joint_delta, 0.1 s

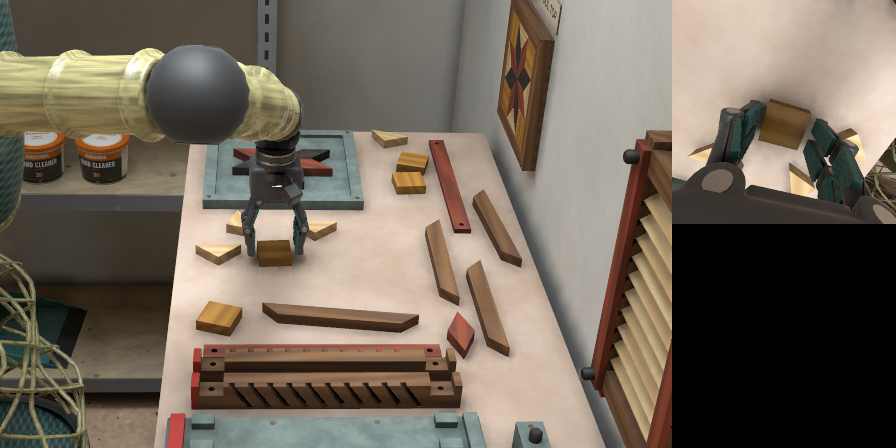R joints 112 42 53 124 92 63 -12, 596 -137 35, 0 0 -100, -100 3 0, 66. Torso joints 583. Base. Camera 407 -1704 1005, 16 85 -51, 99 -16 4

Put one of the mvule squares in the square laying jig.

R497499498499496497501500 B500500500
